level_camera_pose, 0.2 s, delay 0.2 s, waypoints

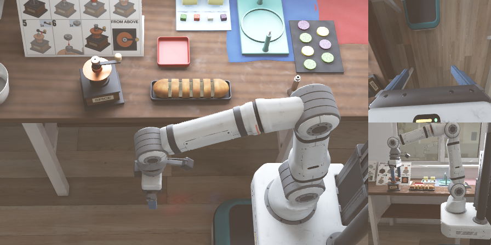R -53 1291 545, 0 100 0, 0 0 -100, 110. Base. Camera 1533, 2 87 49, 100 -2 0
R487823386500600500500500400110 B500500500

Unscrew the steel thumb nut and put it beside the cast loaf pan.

B579499434
